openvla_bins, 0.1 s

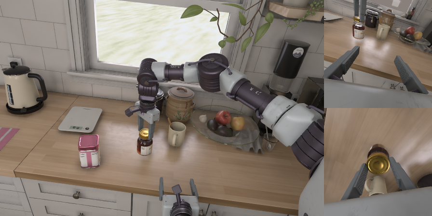R -72 111 976, -9 85 52, -68 -44 59, 58. L 52 265 796, -3 -35 94, 100 7 6, 98. Camera 712, 9 -85 -52

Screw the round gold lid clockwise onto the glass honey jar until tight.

128 128 128 128 128 128 97 128 128 128 128 128 128 240
